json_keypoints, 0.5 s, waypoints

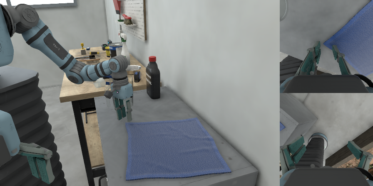R 553 -212 1126, 0 0 -100, 0 -100 0, 120. L 384 343 946, 6 -1 -100, 98 -21 6, 36. Camera 835 -284 1391, -47 79 -41, 87 49 -5
{"right": {"points": [553.0, -211.6, 1246.3, 552.9, -141.6, 1126.3, 552.9, -281.6, 1126.3]}, "left": {"points": [376.6, 344.3, 1065.8, 411.3, 336.8, 947.8, 356.2, 348.4, 944.3]}}

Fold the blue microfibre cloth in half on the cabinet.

{"right": {"points": [552.9, -212.0, 1246.0, 552.8, -142.1, 1126.0, 552.6, -282.0, 1126.0]}, "left": {"points": [380.5, 341.7, 1040.8, 409.1, 335.5, 922.4, 366.7, 344.5, 919.6]}}
